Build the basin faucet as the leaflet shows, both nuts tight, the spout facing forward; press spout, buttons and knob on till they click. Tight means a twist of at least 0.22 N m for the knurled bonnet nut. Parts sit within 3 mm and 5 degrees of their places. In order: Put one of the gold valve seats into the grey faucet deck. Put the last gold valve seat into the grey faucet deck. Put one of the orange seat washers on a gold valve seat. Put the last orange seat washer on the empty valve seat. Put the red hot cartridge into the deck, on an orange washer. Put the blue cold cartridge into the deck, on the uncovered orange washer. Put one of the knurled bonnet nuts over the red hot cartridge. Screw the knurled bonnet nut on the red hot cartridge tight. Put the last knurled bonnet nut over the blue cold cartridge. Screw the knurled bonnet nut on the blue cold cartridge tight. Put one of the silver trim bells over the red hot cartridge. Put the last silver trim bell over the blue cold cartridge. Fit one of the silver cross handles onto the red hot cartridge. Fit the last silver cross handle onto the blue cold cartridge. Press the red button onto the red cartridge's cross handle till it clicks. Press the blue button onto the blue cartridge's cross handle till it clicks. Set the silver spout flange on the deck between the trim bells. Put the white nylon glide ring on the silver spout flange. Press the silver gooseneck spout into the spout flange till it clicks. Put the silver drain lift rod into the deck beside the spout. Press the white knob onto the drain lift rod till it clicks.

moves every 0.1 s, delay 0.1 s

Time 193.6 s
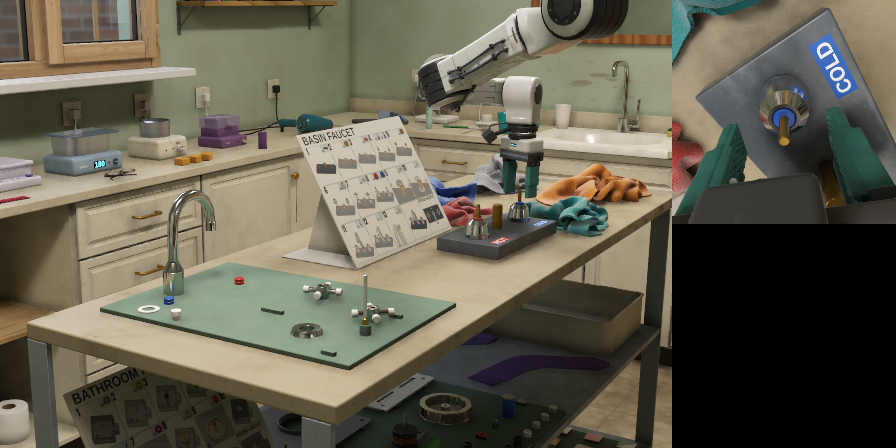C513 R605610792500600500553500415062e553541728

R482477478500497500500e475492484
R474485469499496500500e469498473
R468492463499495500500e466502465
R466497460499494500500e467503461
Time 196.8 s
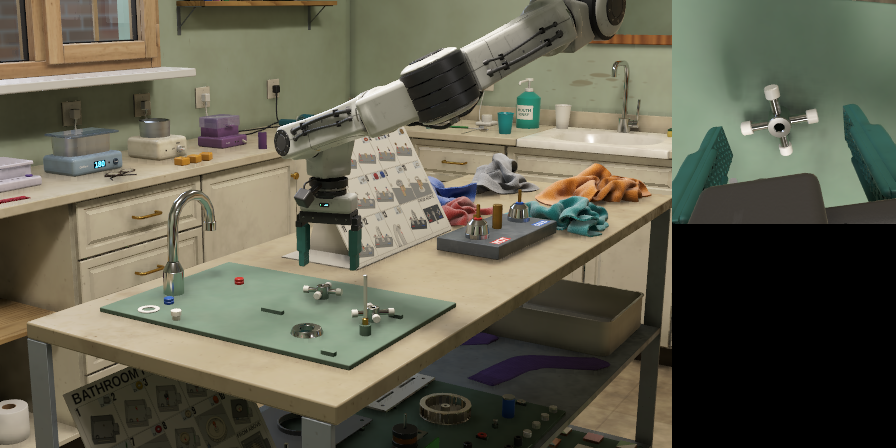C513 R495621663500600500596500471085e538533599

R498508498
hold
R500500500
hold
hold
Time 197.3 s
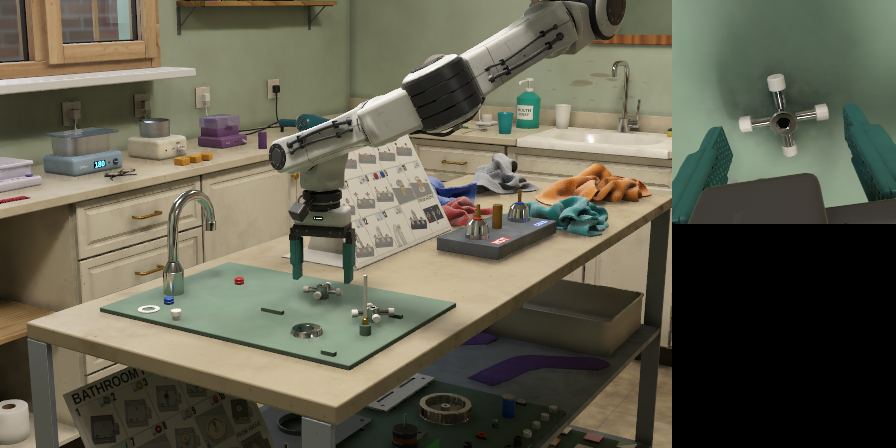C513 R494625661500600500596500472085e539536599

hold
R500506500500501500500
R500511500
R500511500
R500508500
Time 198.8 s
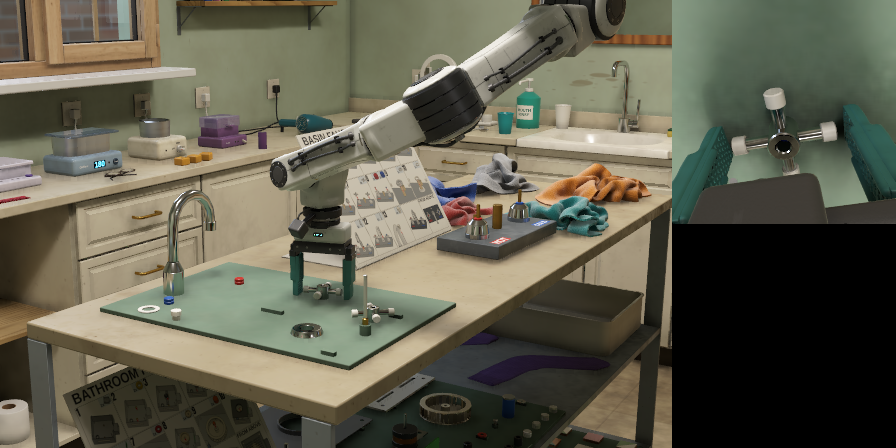C513 R494632661500600500596500472085e539540601

hold
hold
hold
hold
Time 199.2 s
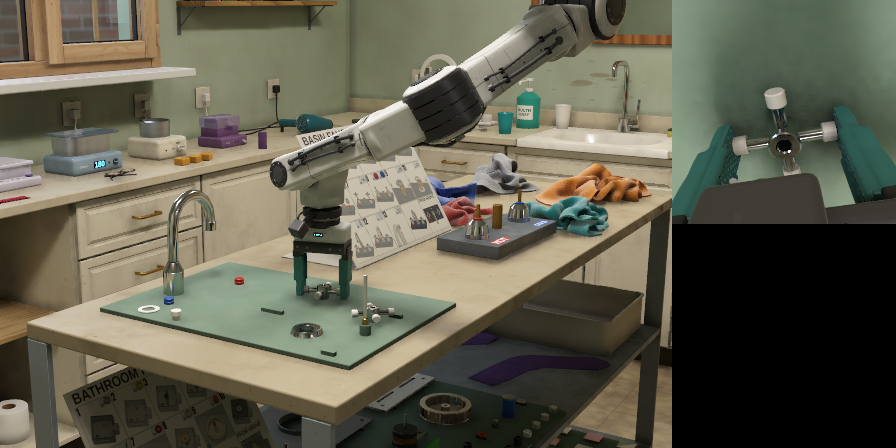C513 R494632661500600500596500472071e539540601

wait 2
R501491501
R503482503
R510476511500501500500
R519473521500502500500e494486499
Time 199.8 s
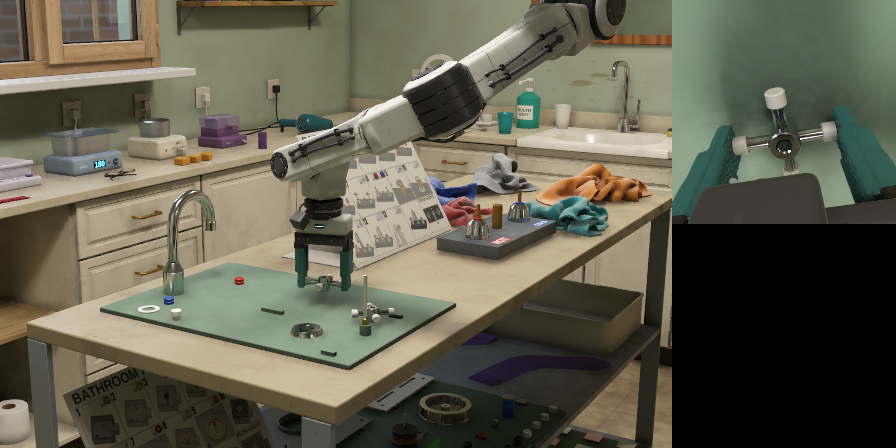C513 R495627662500600500596500471071e539538600

R527474529500503500500e491487503
R533477534500504500500e490492507
R536481538500504500500e489497512
R537483539500504499500e486499517
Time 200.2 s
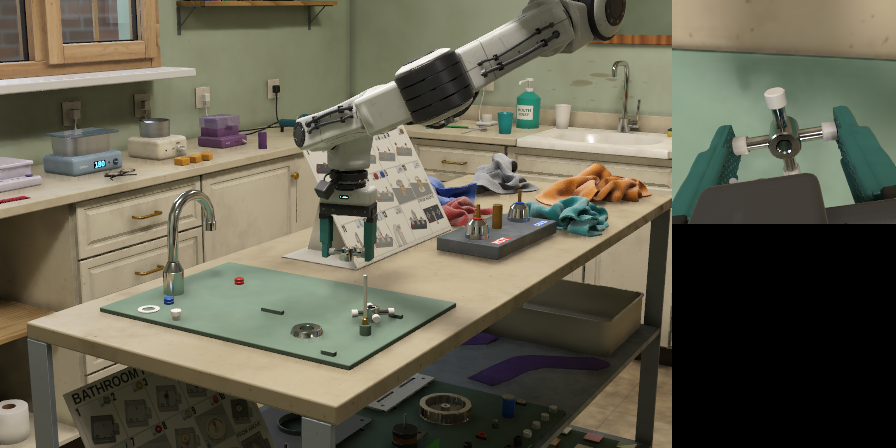C513 R507617675499600500594501467071e536533601

R537484538500504499500
R537485539500504499500
R537486540500504500500
R537487539500505500500
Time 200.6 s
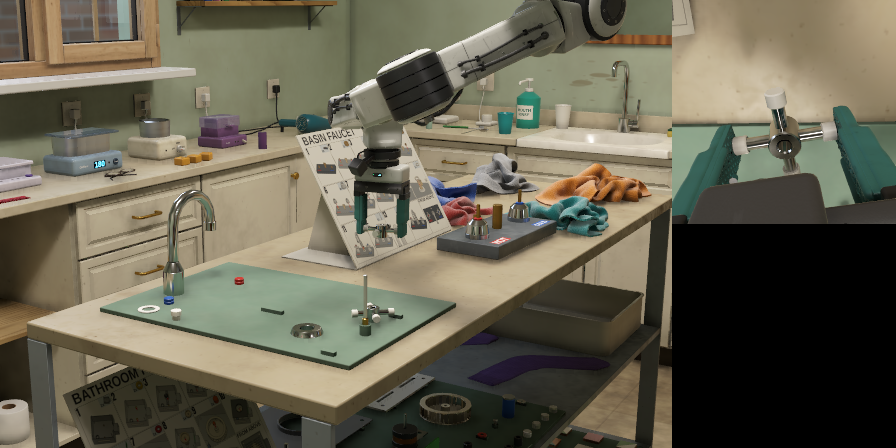C513 R523610692500600500592500461071e530534610

R537487539500505500500
R537488539501504499500e484506542
R538489539500504499500
R538489539500504500500
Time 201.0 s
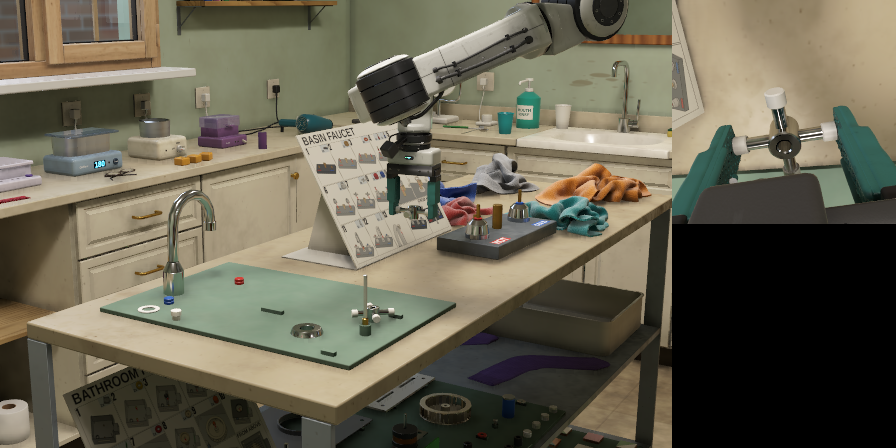C513 R539605709500600500589500455071e522537626

R538489540500504500500
R537490540500504500500
R538492540500504500500
R538493540501504500500
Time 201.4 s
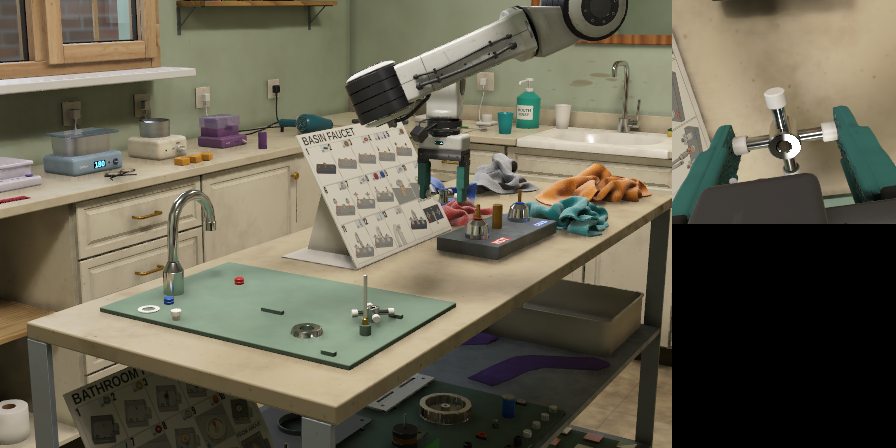C513 R555601727500600499587500450071e518541650

R538494539501504500500e506504558
R537497538500504500500e509503556
R533503534500504499500e512505548
R527509529501503499500
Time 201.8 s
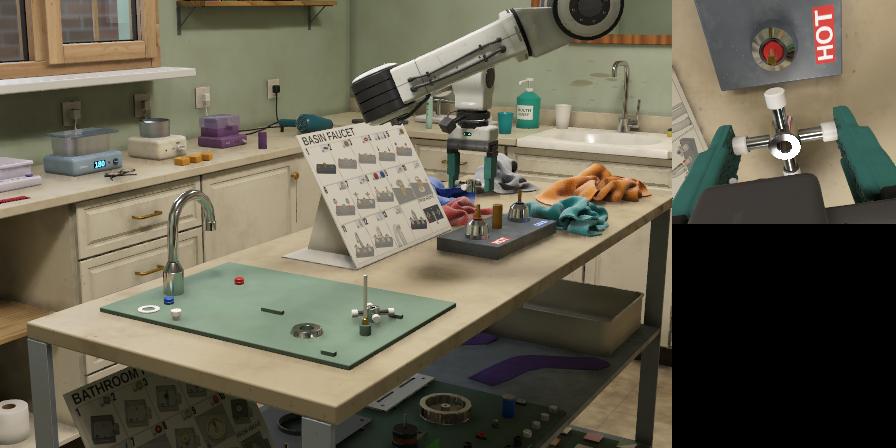C513 R572599744500600499583500445071e520543676

R517512518501503500500
R508513509
R502509503
hold
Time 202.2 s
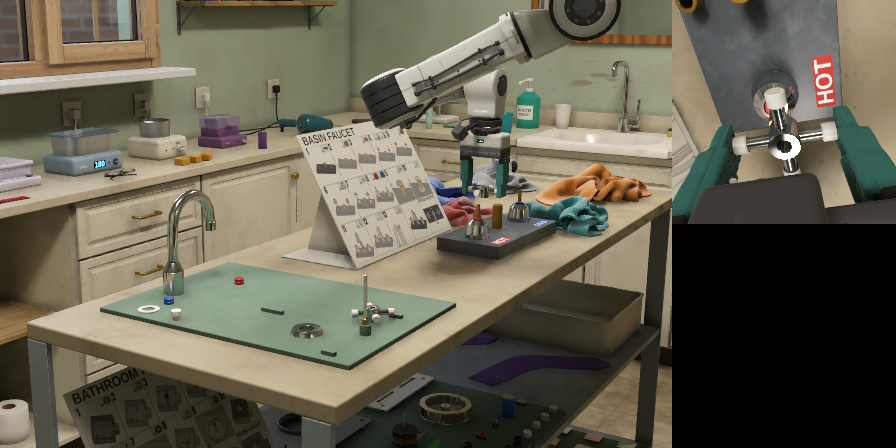C513 R578604750500600500582500442071e525546687

hold
hold
R499500500
R497501500
R496502500
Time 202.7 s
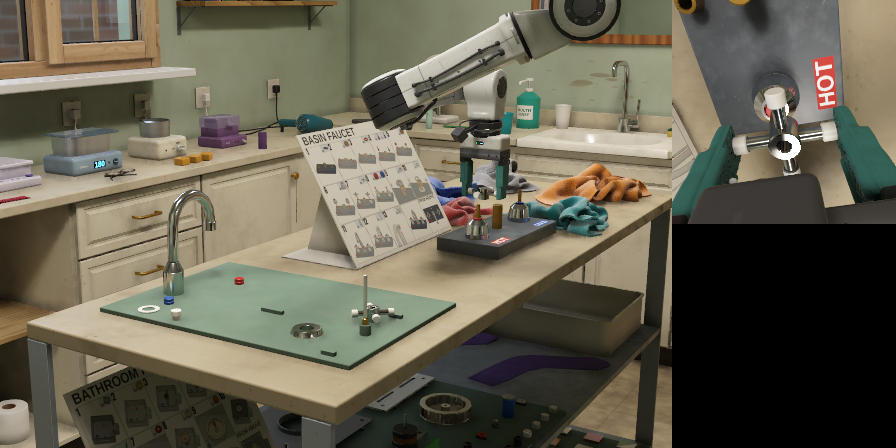C513 R578605751500600500581500442071e525547686

R495503501
R495503501
R496502500
R498502500
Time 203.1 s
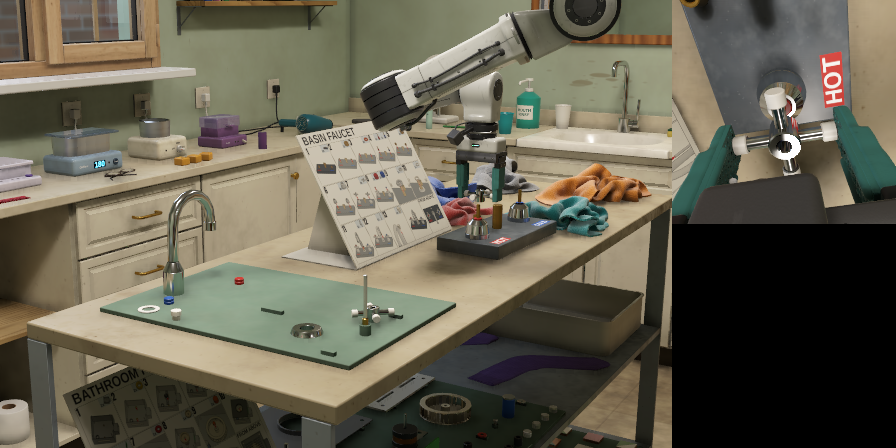C513 R575606751500600500581500442071e525547685

R499503500
R500503500
R500502500
R501502500
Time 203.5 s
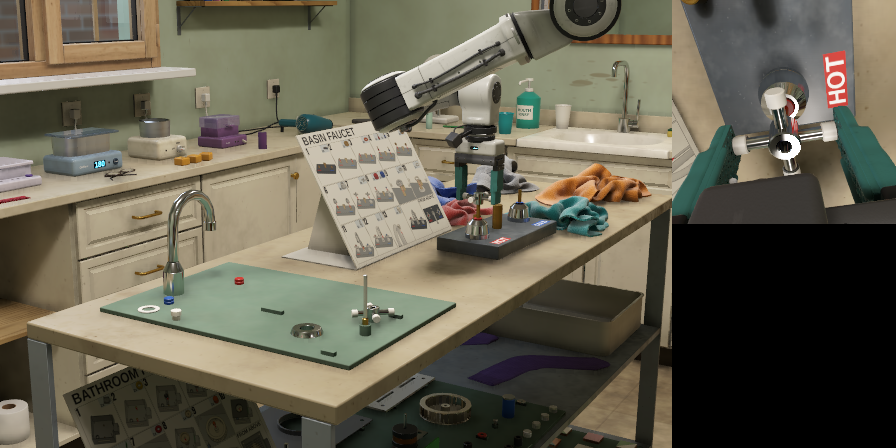C513 R575608751500600500581500442071e525547685

R501503500
R501504500
R500504500
R500504500
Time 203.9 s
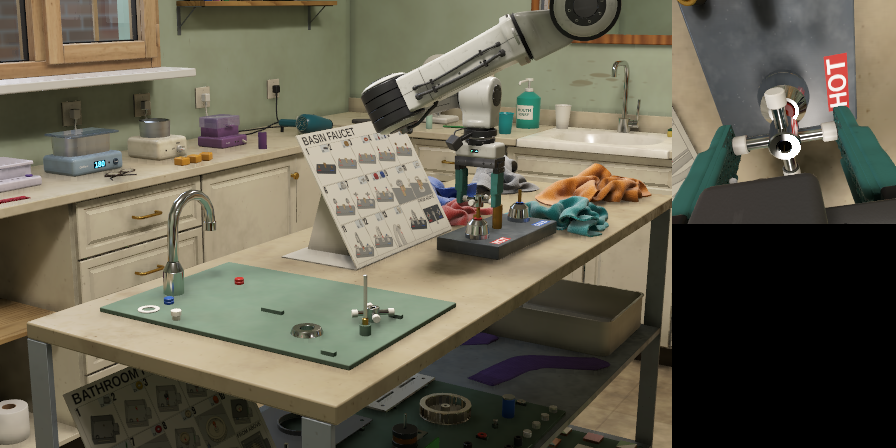C513 R575609751500600500581500442071e525548685

R500505500
R500505500
R500504500
R500504500
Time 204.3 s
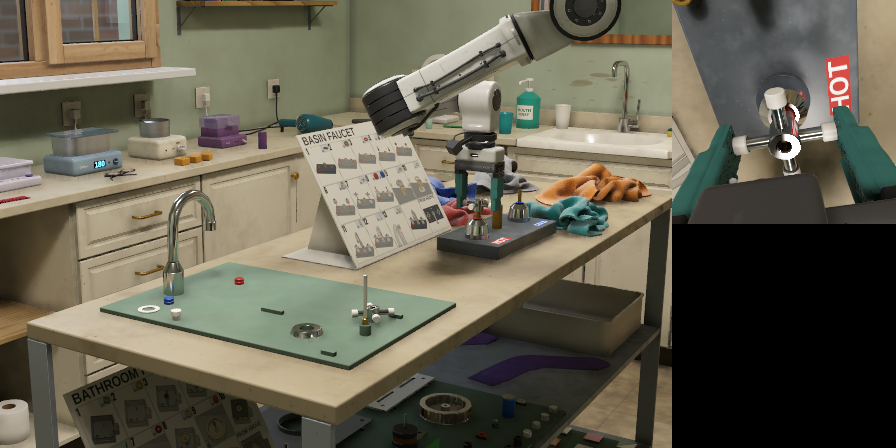C513 R575612751500600500581500442071e526549684

R500505500
R500505500
R500505500
R501505500
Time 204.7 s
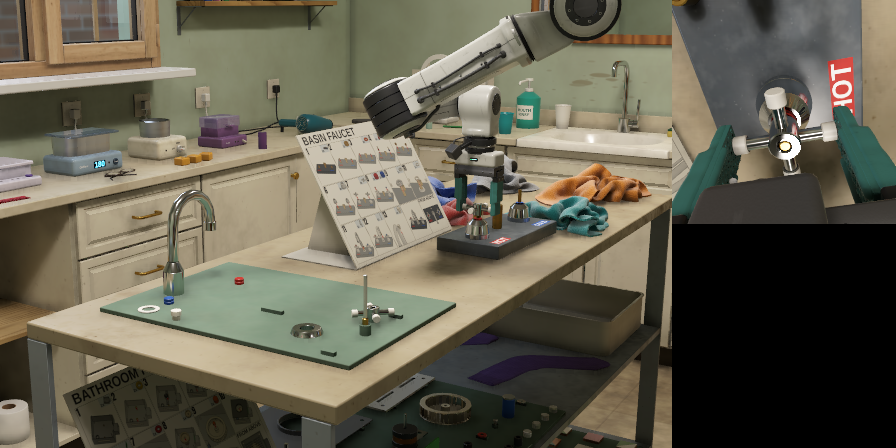C513 R575614751500600500581500442071e526550684

R501504500
R500502500
hold
hold
R500500500500500500511
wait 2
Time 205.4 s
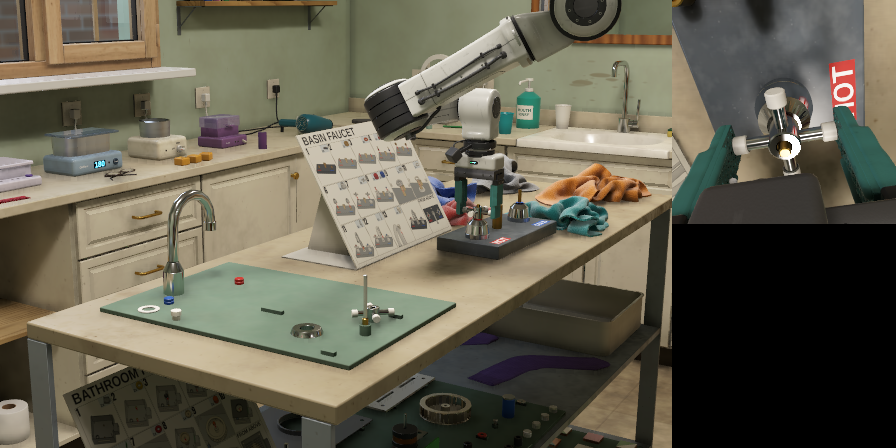C513 R575615751500600500581500442071e527551684

hold
hold
hold
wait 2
R500487499
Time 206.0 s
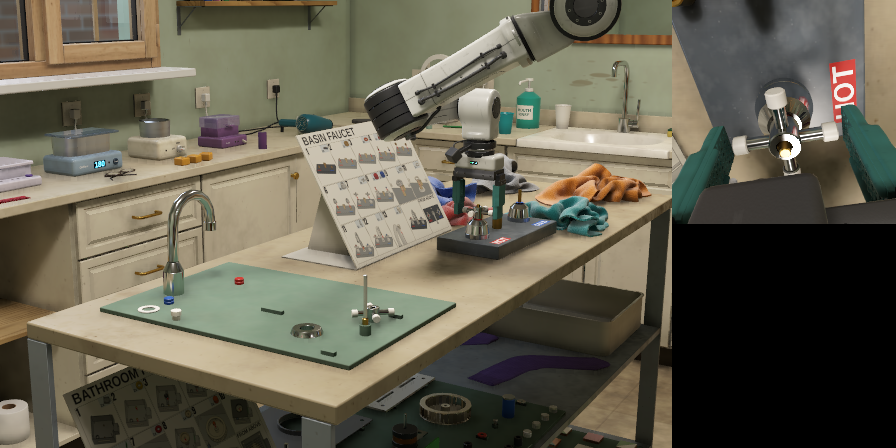C513 R575615751500600500581500442082e527551684

R500474498500500500503e493486503
R498470494500501500500
R494474487500502500500
R487481475500504500500
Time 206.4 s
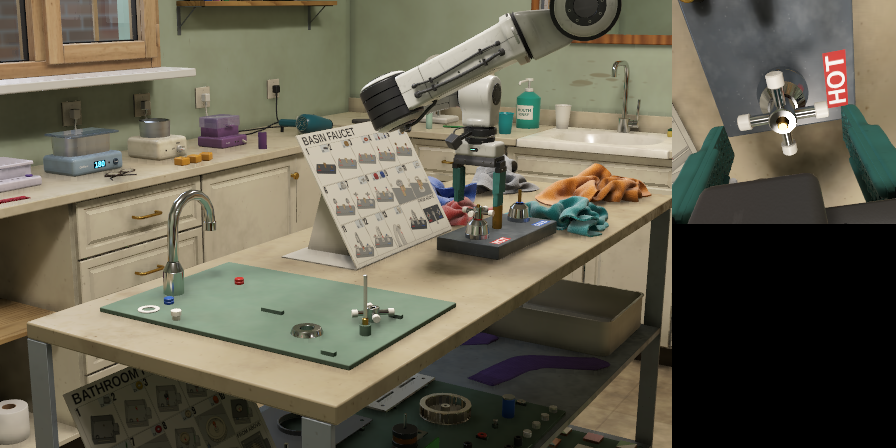C513 R575607750500600500581500441082e524547684

R481487465500506500500
R477493458499508500500
R476498455499508500500e489487447
R475501454500508500500e492485443
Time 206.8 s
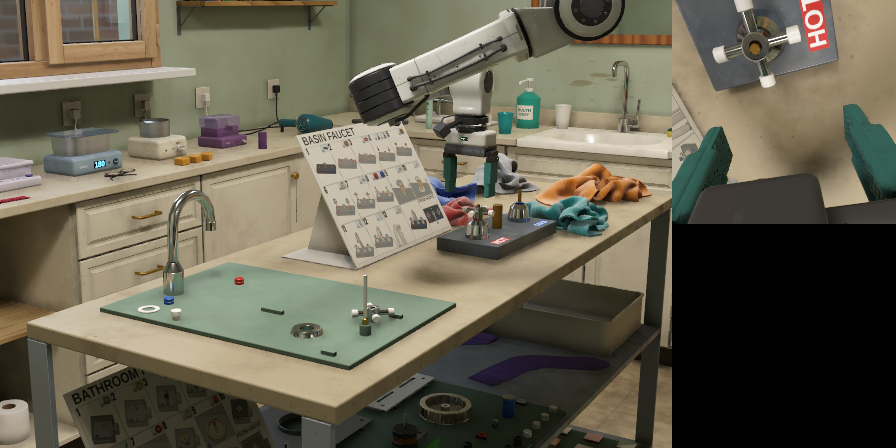C513 R567601736500600500576500435085e519542668

R475502454500509500500
R475503454499509500500
R475504454499509500500
R475505454500509500500
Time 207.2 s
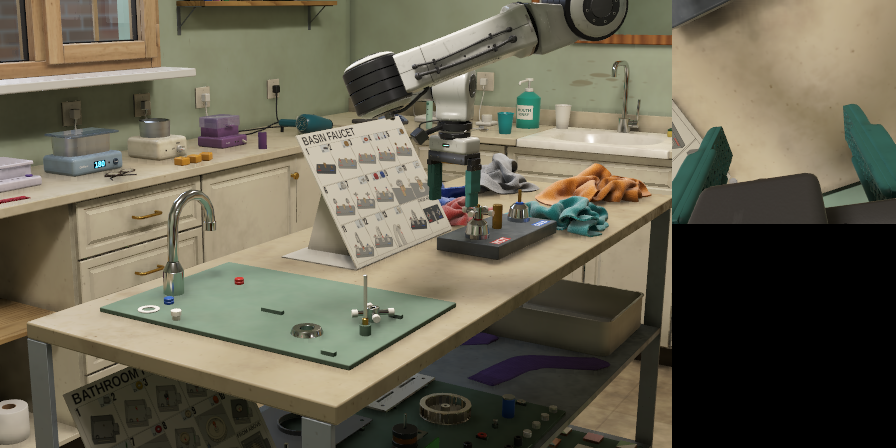C513 R556602716500600500567500425085e517536643

R475506454500508500500
R475506454500508500500
R476506454500509500500e519475451
R476506454500509500500
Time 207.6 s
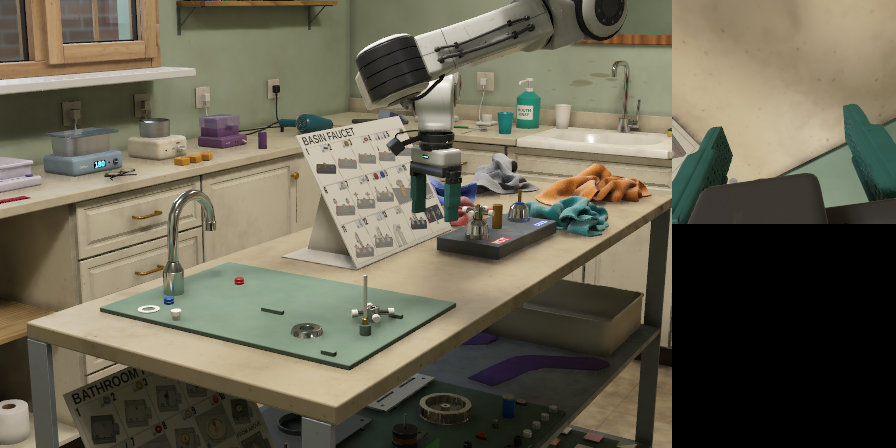C513 R545604696500600500556500417085e523528618

R476507454500508501500
R476508453499508501500e530488458
R477508454499509500500e535498460
R478508454500509500500e541506461
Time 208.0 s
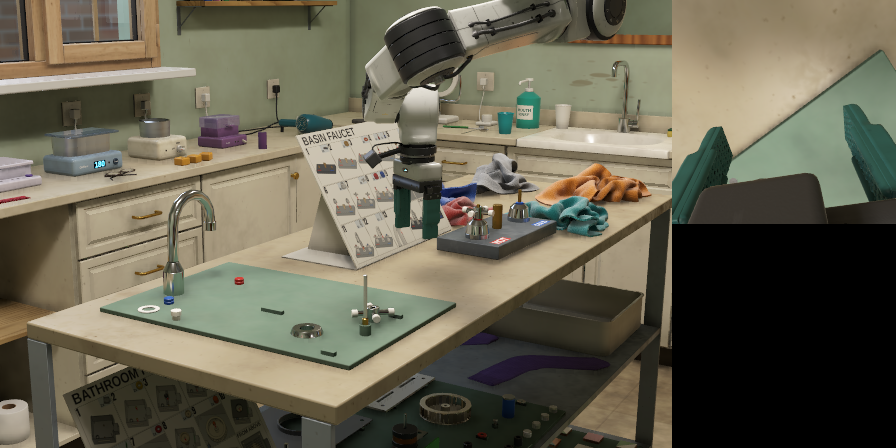C513 R535608675500600500545500411085e534519598

R478509453500509500500e539503466
R478510453500509500500e539506471
R479511453500509501500e534504478
R482513454500508501500
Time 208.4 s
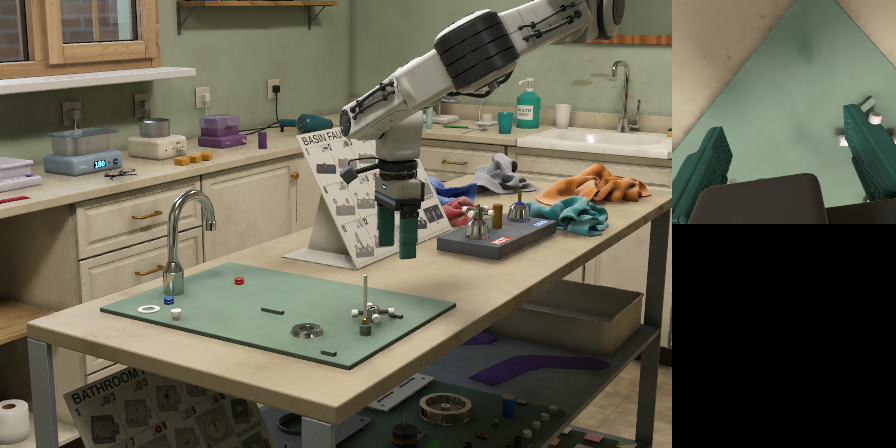C513 R525612655500600500532500405085e551521583

R484515455500508500500
R487519462500508500500
R491520470499507501500
R495518482499505501500
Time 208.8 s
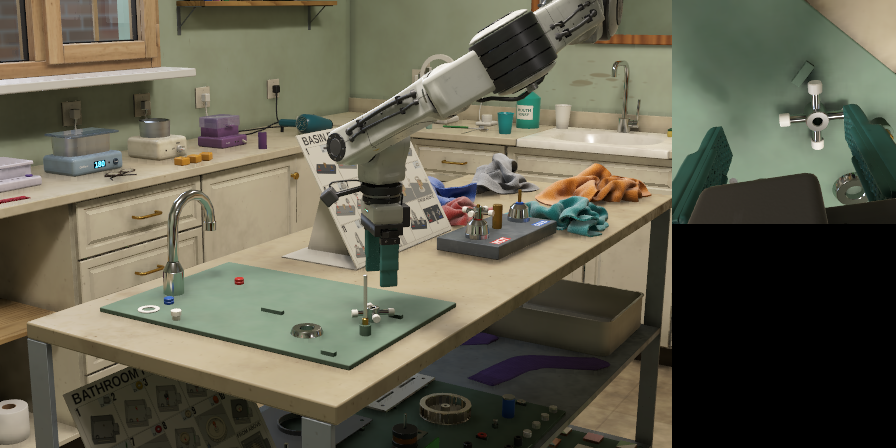C513 R518618636500600501521500402085e561520577

R498515492500503500500
R500509498
hold
hold
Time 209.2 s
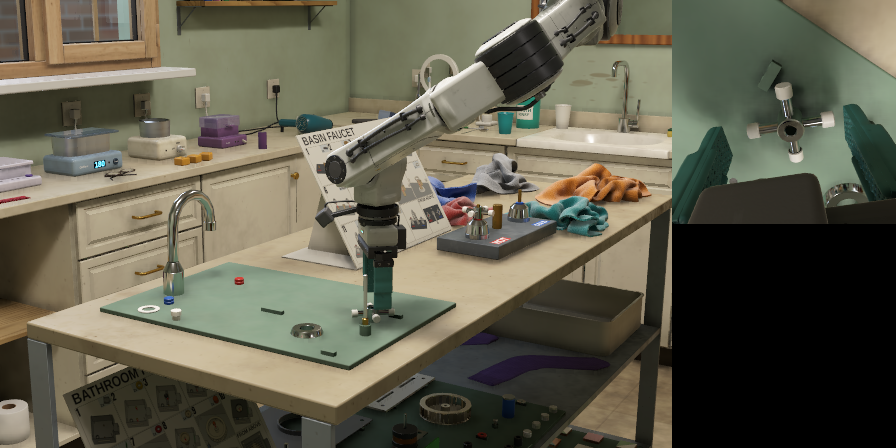C513 R517625631500600500516500401085e562523577

R496503498
R494506496500501500500
R496510497
R499512499
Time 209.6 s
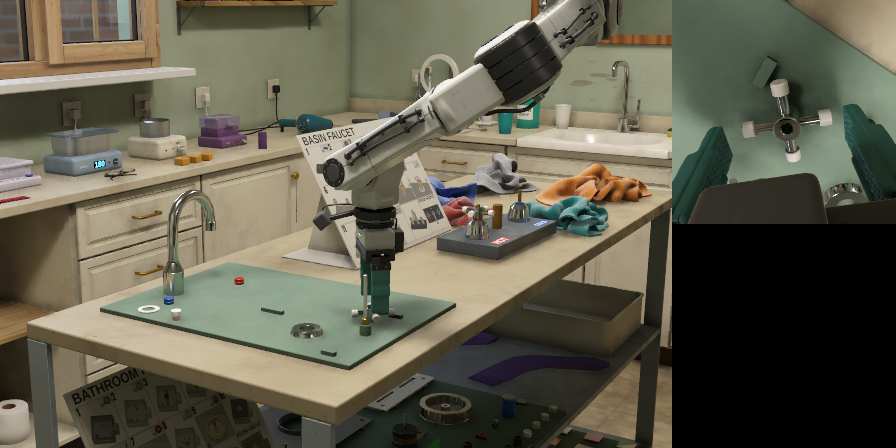C513 R516626630500600500515500401085e562524577

R499511500
R500509500
R500506500
R500504500
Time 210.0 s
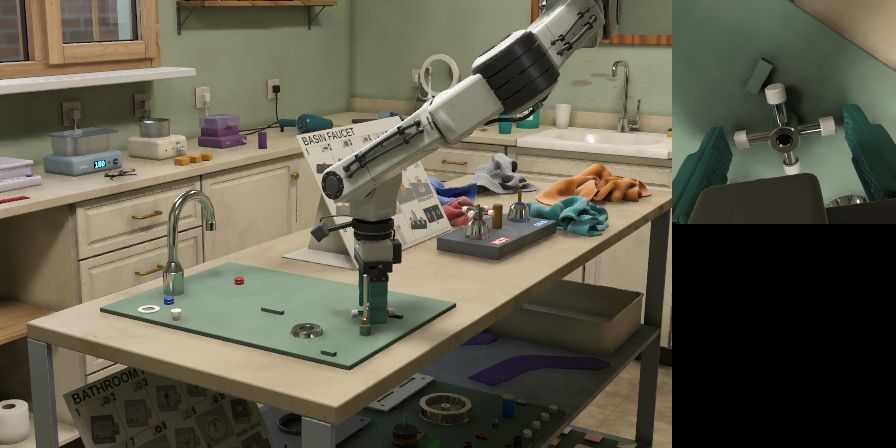C513 R515631630500600500515500401085e562527579

hold
hold
R501500500500500500480
hold
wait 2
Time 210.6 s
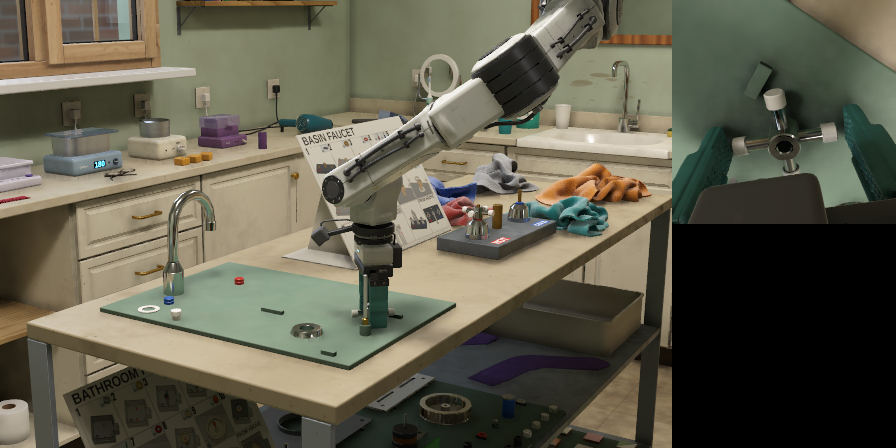C513 R515632630500600500515500401085e562528579

hold
hold
hold
hold
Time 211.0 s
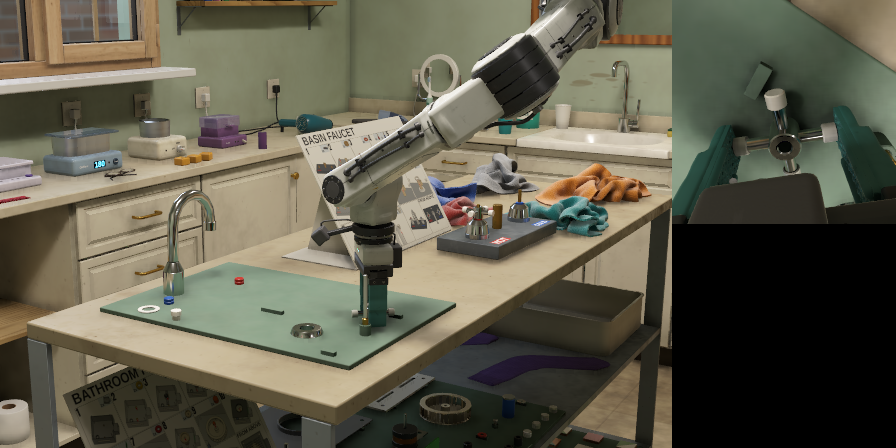C513 R515632630500600500515500401072e562528579

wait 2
R500491501
R501482504
R506476513500501500500
R512474525500503500500
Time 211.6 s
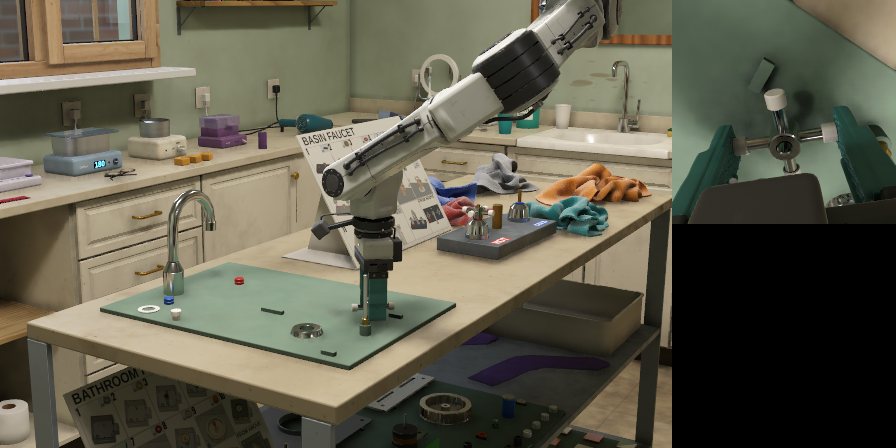C513 R515629631500600500515500401071e562526578

R518476536500504500500
R521480544500505500500
R523483547500506500500
R524486548500506500500
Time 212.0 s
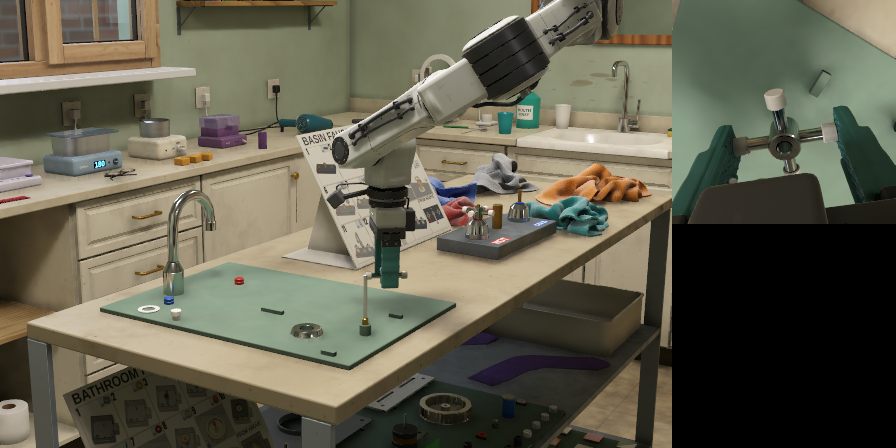C513 R522619645500600500509500400071e557522580

R524488548500506499500
R524489549500507499500
R525490549500507500500
R525490549500507500500
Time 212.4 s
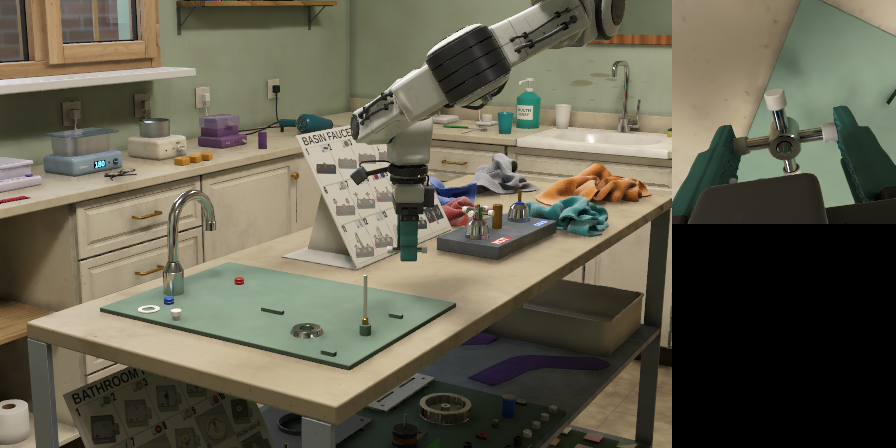C513 R533613666500600500499500400071e545526589

R525491549500507500500
R525491548500507500500
R525491548500507500500
R526492548500507499500
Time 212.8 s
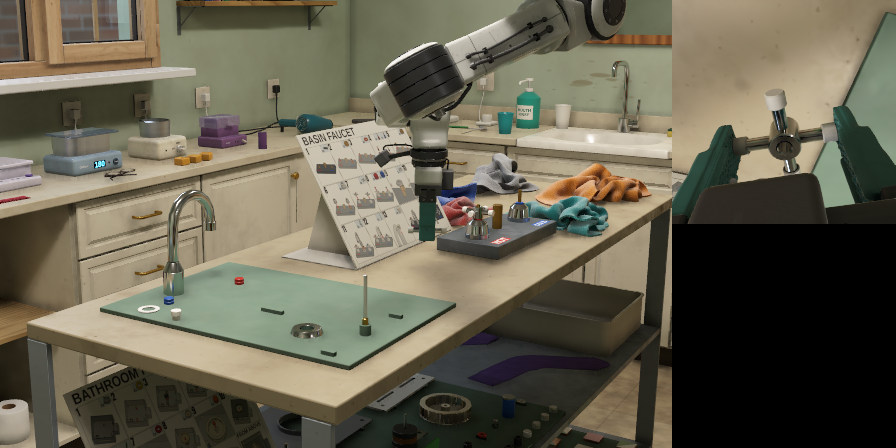C513 R543609687500600500489500401071e531533607

R526492549501507499500
R526492548501507500500
R527492548500507500500
R527493548500506500500
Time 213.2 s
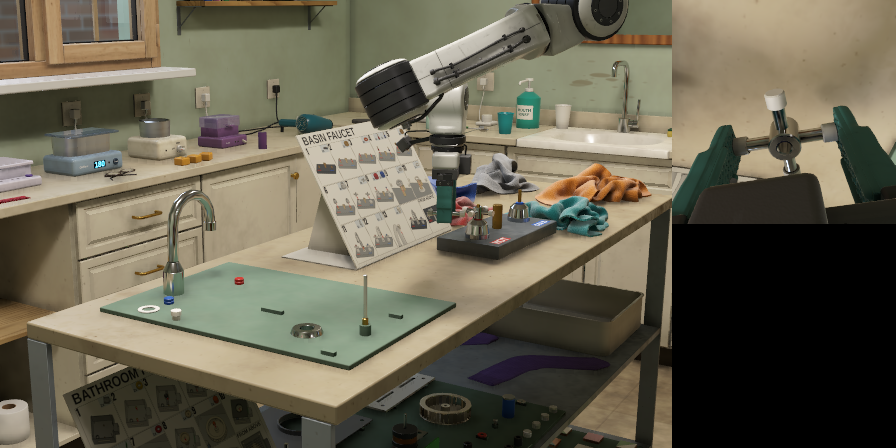C513 R555606708500600500478500402071e521540633

R526493548500506500500
R526493548501507500500
R527493548501507500500
R528493547500507500500
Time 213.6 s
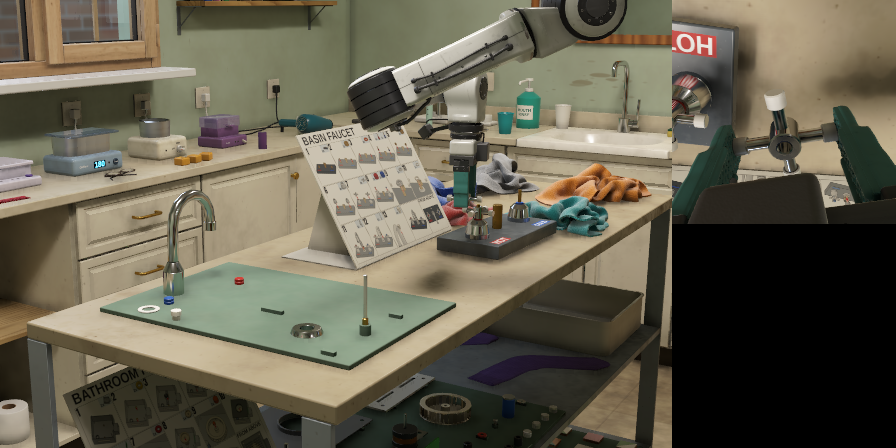C513 R566603729500600500469500405071e519544661

R528494547500507500500
R528494547501507500500
R528495547501507500500
R528495547501507500500
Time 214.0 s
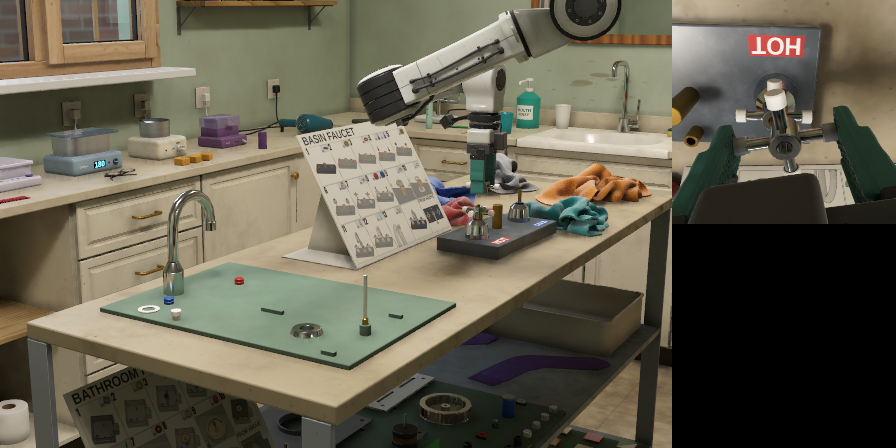C513 R578600750500600499459500409071e524544687

R528496546501507500500
R529497546501507500500e526490548
R530498546501506500500
R529500545501506500500
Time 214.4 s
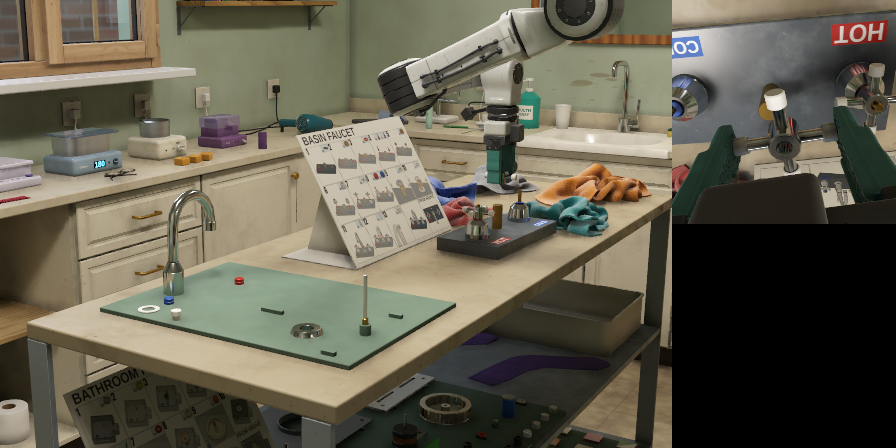C513 R591599770500600499450500414071e535542709

R526505538501506500500
R522509531501504500500
R515513520501503500500
R507513511
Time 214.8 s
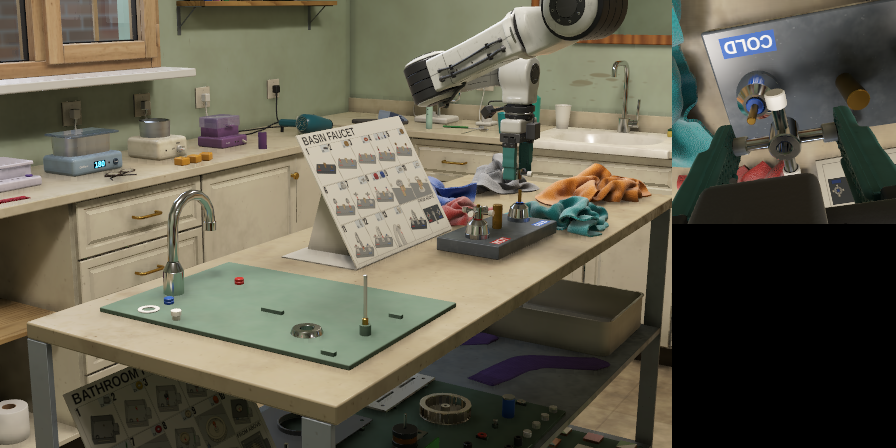C513 R603601787500600499443500418071e548540725

R501508504
hold
hold
R500500500
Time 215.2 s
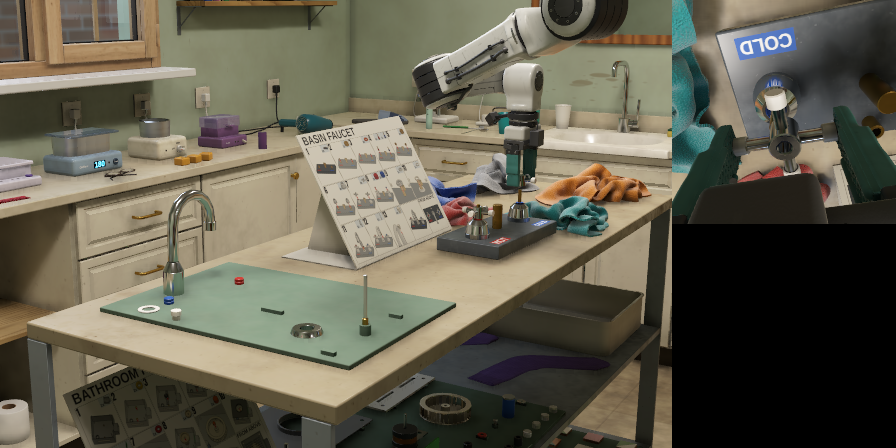C513 R605605789500600500442500419071e551541726

hold
R500501502
R500502504
R501502505
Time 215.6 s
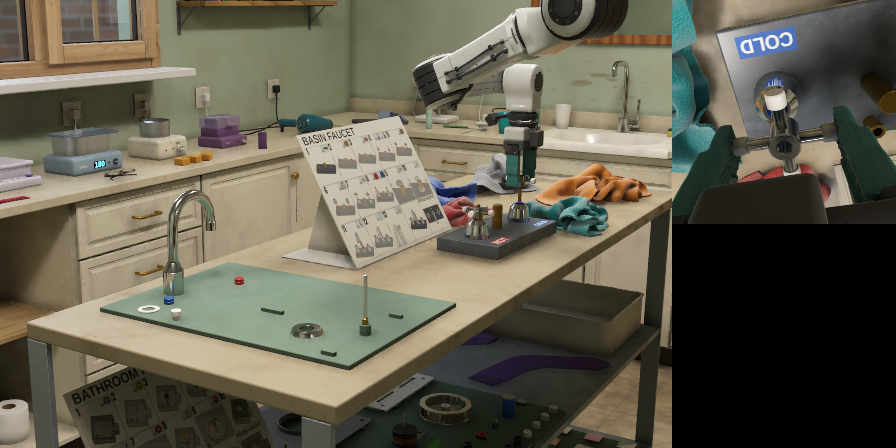C513 R605605790500600500442500419071e551542726

R501502504
R501503504
R501503504
R500502502
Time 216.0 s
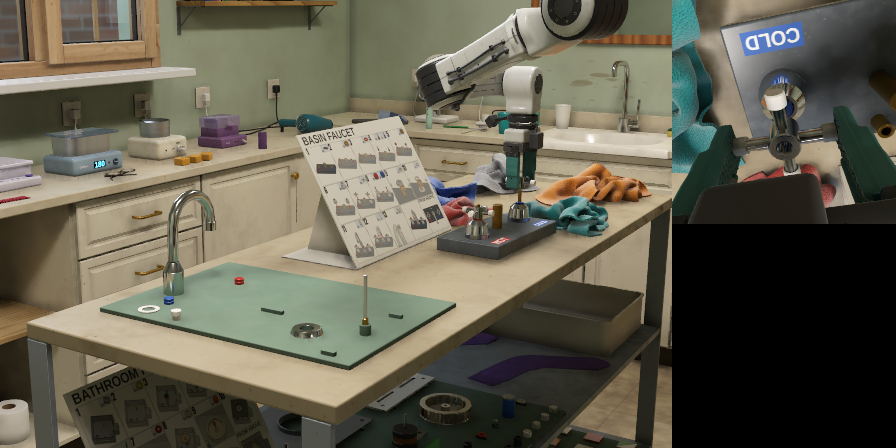C513 R605607792500600500442500419071e553542727

R500502500
R500503500
R500503500
R500502500
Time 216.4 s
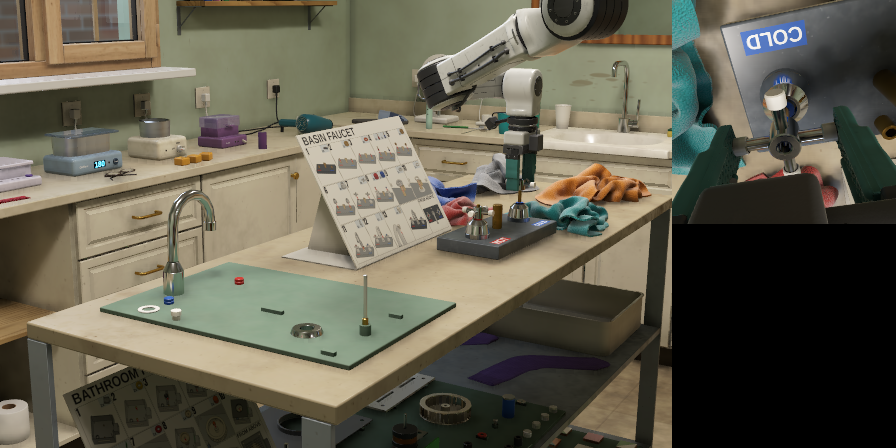C513 R605608792500600500442500419071e554542728

R500502500
R500504500
R500505500
R500505500
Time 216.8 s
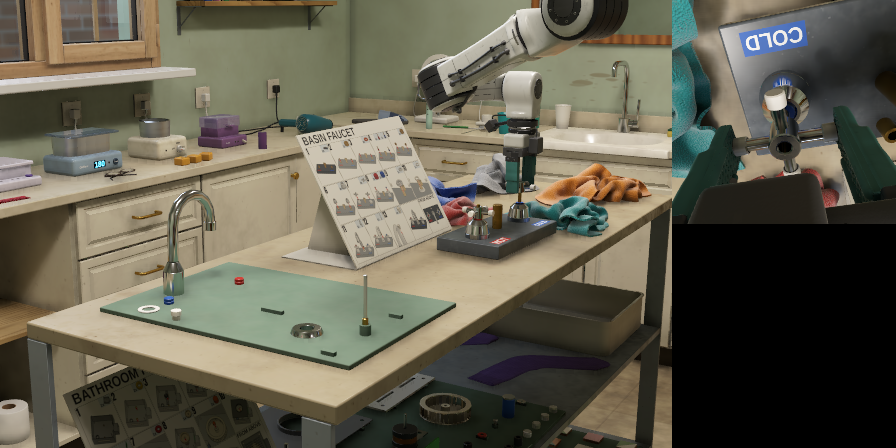C513 R605610792500600500442500419071e554543728

R500504500
R500504500
R500505499
R500505499
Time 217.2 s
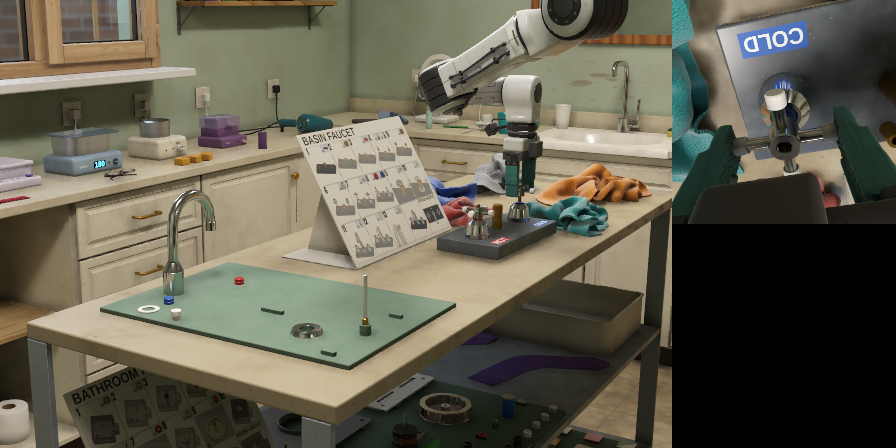C513 R605612792500600500442500419071e554544727

R500505500
R500505500
R501505500
R500504500e501498502
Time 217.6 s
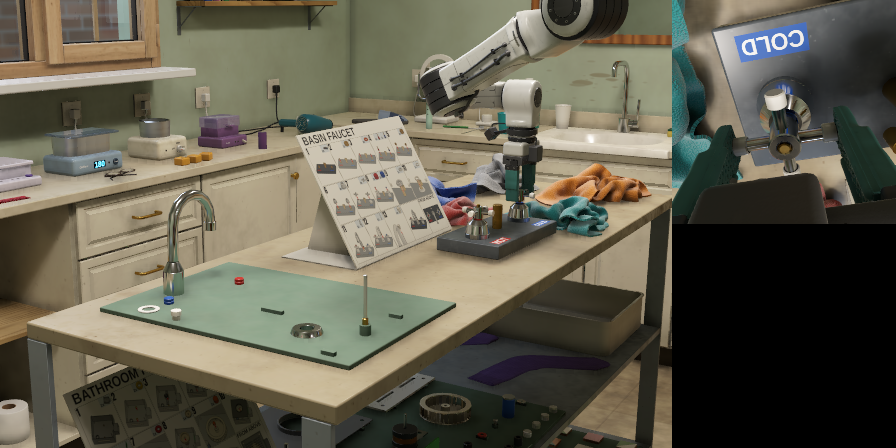C513 R605614792500600500442500419071e555545727

R500503500
hold
hold
R500501500500500500511
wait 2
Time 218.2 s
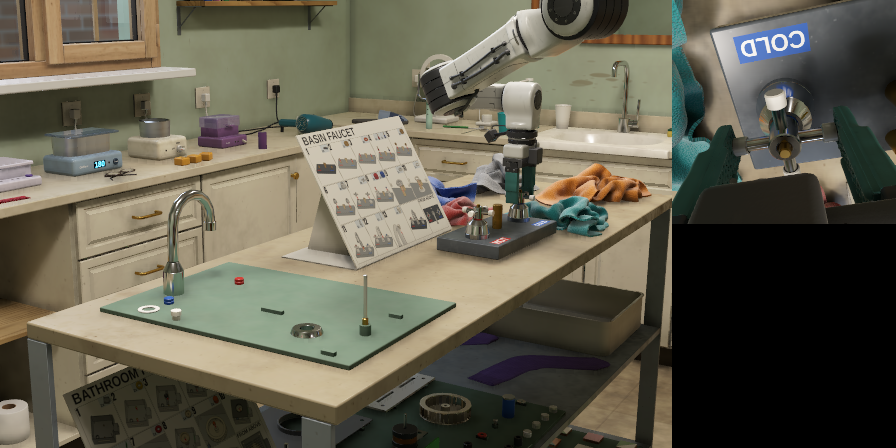C513 R605615792500600500442500419071e555545727

hold
hold
hold
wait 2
R500486500
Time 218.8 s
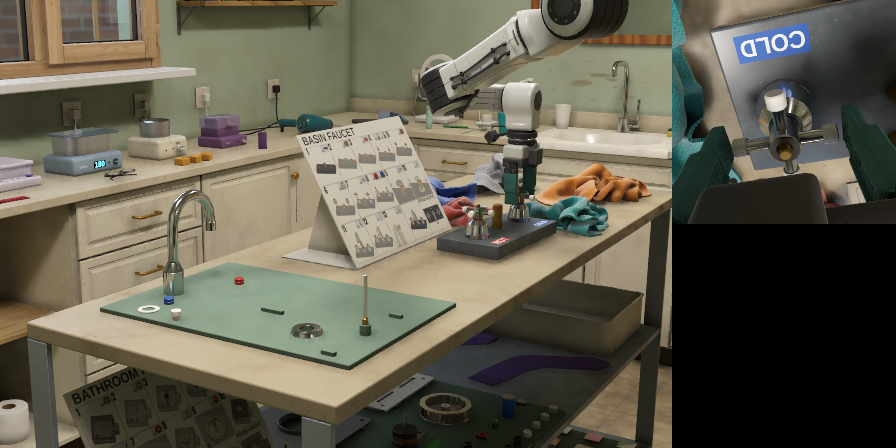C513 R605616792500600500442500419082e555545727

R499473499500500500460
R494469495500498500460
R487473489499495500460
R476477482500490500500
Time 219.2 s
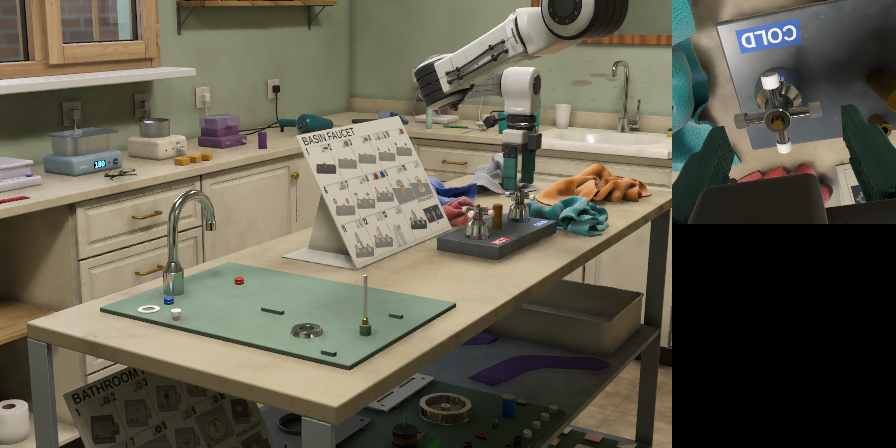C513 R603605791500600500444500417078e552542727

R468483476500486500460
R465489473499484500460e470499471
R466494474499482500500
R467496476499481500500
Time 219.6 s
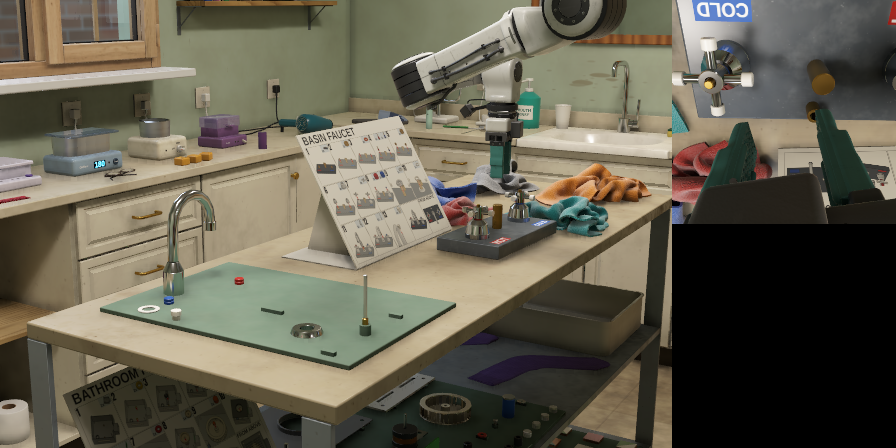C513 R590599781500600500462500407042e540540717

R469497477499481500500
R470498477500481500500
R470498477500481500500
R469499477499482500500
